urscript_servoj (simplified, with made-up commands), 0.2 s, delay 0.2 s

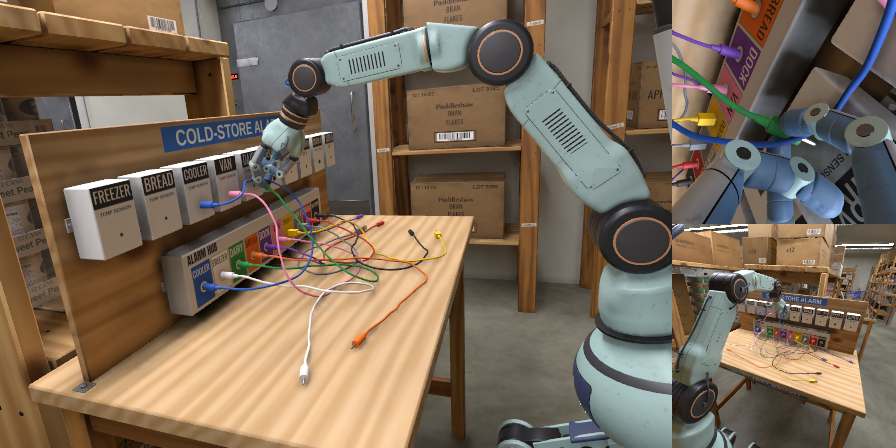R joints -2 16 67 -4 50 7, 675 6 221, 55 -4 -83, 83 -4 56, 17, tips 0 28 100, 11 0 141, -10 1 142. Torso joints 81. Base. Camera 166 853 371, 37 -89 -26, -93 -36 -8
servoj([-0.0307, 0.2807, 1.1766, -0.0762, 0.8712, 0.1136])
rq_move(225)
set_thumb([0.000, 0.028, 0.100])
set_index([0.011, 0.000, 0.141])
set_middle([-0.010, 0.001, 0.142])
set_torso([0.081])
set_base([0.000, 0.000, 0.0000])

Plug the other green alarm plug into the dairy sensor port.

servoj([-0.0257, 0.2526, 1.2120, -0.0721, 0.8625, 0.1083])
rq_move(252)
set_thumb([0.000, 0.028, 0.101])
set_index([-0.003, -0.001, 0.134])
set_middle([0.005, 0.000, 0.134])
